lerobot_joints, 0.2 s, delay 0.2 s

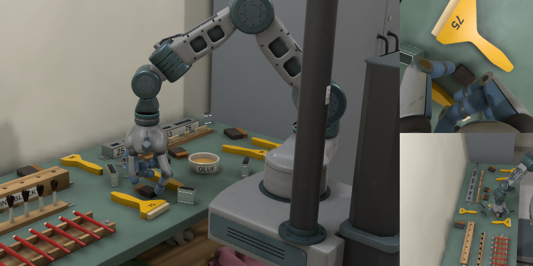R joints 73 -115 32 101 1 46 40, 417 110 31, 2 0 -100, 100 2 2, 63, tips 0 -41 157, -15 0 128, 0 41 158, 23 0 97. Torso joints 567. Base. Camera -534 1012 615, 62 -72 -33, -75 -66 2
{"j1.pos": 73.1, "j2.pos": -114.8, "j3.pos": 32.1, "j4.pos": 100.8, "j5.pos": 1.1, "j6.pos": 46.0, "j7.pos": 39.9, "grip.pos": 39, "thumb_x.pos": 0.0, "thumb_y.pos": -40.8, "thumb_z.pos": 157.4, "index_x.pos": -14.9, "index_y.pos": 0.0, "index_z.pos": 128.4, "middle_x.pos": 0.0, "middle_y.pos": 41.0, "middle_z.pos": 157.6, "ring_x.pos": 22.9, "ring_y.pos": 0.0, "ring_z.pos": 96.8, "t1.pos": 566.7, "forward.pos": 0.0, "left.pos": 0.0, "turn_left.pos": 0.0}

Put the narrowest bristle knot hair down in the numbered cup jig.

{"j1.pos": 68.9, "j2.pos": -107.6, "j3.pos": 31.4, "j4.pos": 97.1, "j5.pos": -4.4, "j6.pos": 53.9, "j7.pos": 24.0, "grip.pos": 39, "thumb_x.pos": 0.0, "thumb_y.pos": -41.3, "thumb_z.pos": 157.4, "index_x.pos": -18.4, "index_y.pos": 0.0, "index_z.pos": 125.0, "middle_x.pos": 0.0, "middle_y.pos": 41.2, "middle_z.pos": 158.1, "ring_x.pos": 23.6, "ring_y.pos": 0.0, "ring_z.pos": 98.5, "t1.pos": 566.6, "forward.pos": 0.0, "left.pos": 0.0, "turn_left.pos": 0.0}
